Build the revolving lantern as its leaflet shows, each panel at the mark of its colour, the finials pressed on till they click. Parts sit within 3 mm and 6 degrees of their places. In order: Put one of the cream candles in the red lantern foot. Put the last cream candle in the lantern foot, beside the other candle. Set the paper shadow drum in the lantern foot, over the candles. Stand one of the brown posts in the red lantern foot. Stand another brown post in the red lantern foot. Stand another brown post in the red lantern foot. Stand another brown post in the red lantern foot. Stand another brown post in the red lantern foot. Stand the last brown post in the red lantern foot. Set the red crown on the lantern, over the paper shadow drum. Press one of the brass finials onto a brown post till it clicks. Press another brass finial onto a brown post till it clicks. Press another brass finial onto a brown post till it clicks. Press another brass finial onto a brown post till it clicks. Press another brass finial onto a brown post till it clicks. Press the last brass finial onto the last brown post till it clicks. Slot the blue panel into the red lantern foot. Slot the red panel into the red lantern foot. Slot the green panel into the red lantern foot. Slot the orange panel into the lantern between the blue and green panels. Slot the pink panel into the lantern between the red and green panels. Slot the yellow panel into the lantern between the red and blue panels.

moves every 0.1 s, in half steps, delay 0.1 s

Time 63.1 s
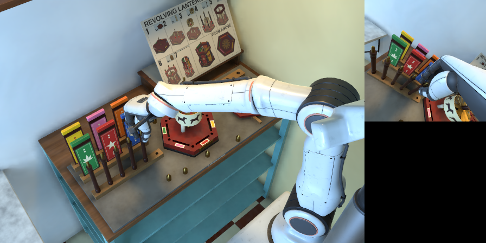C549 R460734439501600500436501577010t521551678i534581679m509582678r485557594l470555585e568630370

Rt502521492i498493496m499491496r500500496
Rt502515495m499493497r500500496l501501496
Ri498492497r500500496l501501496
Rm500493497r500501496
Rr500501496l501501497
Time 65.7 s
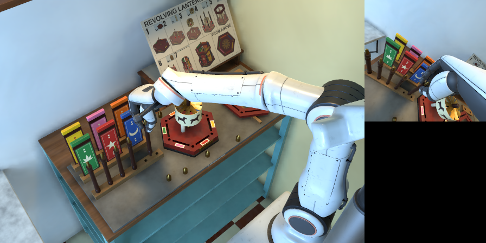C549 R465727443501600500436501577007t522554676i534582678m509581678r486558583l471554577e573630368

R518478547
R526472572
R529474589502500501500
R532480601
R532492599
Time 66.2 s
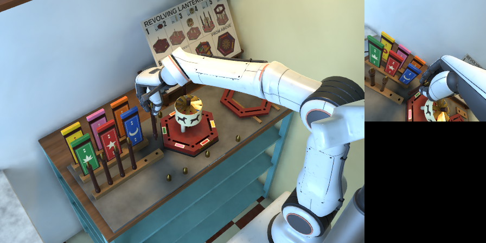C549 R470721460500600500436500576007t522554676i534582678m509581678r486558583l471554577e571630371

R531504595
R528514588504500501500
R525516568
R518514545
R508506520502502501500
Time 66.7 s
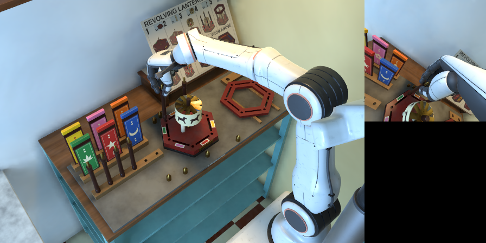C549 R477724482500600501435500576007t522554676i534582678m509581678r486558583l471554577e565632382

hold
hold
hold
R501508498
R502516499
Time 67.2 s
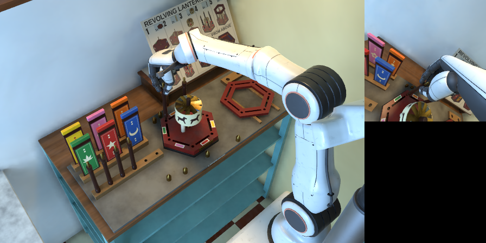C549 R477724484500600502436499577007t522554676i534582678m509581678r486558583l471554577e565633383

R502518499
R502512499
hold
hold
hold
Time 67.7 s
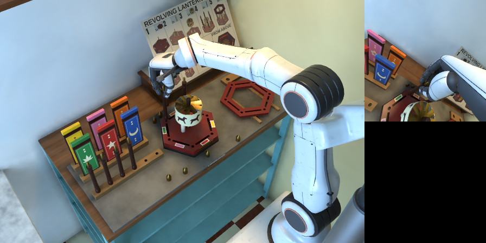C549 R477728484500600502436499577007t522554676i534582678m509581678r486558583l471554577e564633384

R502506499
R502514499
R502518499
R501512498
R501506498
hold
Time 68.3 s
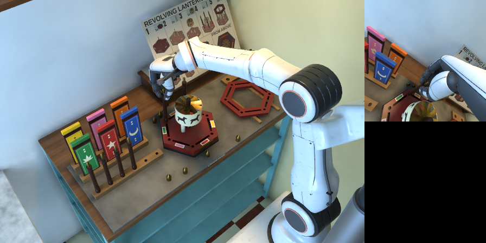C549 R477732484500600501436499577007t522554676i534582678m509581678r486558583l471554577e563633385

hold
Rt501511497i499494498m500495498l500500501
R502496499t500504499i500498499m500498499l500500501
Rt500499500i500501500m500501500l501500500
Rt500499500i500501500m500501500l501500500
Rt500498500i499502500m500502500
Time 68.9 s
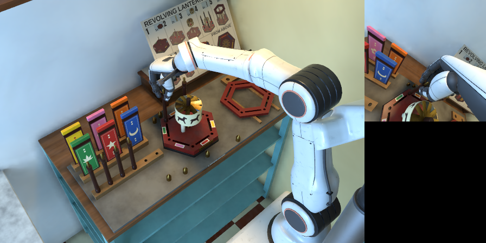C549 R477732484500600502436499577010t521552677i534583678m509582678r486558583l470554577e563633385

Rt500498500i500502500m500502500
Rt500494500i500506500m500506500r500500502l500500501
Rt500492500i500508500m500508500r500499506l500501504
Rt500493500i500505500m500506500
Rr500500506l501500503
R502494499r500500503l501500502
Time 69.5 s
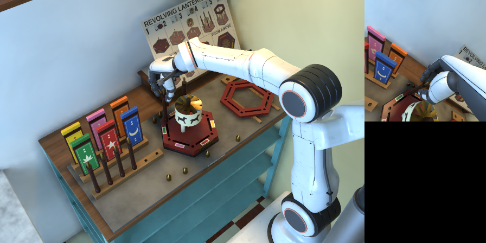C549 R477732484500600502436499577026t521544677i534591678m509591678r486557588l470554580e563633385

R502476499r500500503l501500502
R504456499r500500503l500501502
R503442497
R501440496l500501501
R497444489
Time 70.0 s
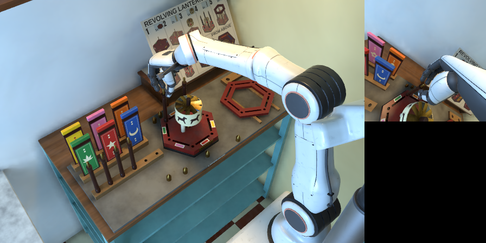C549 R477724484500600502436498577028t521542677i534591678m509591678r486557593l470555584e565633383

R491456476
R480480454
R467498433
R460510416
R458512408
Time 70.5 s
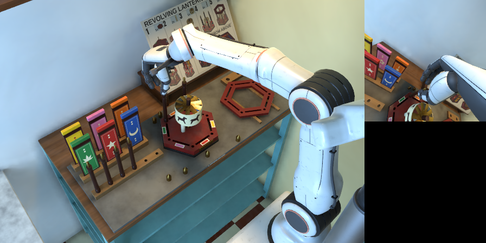C549 R472716475500600502436498577028t521542677i534591678m509591678r486557594l470555584e567631377

R458512408
R455512407498500499500
R456512409
R456512409
R459512412
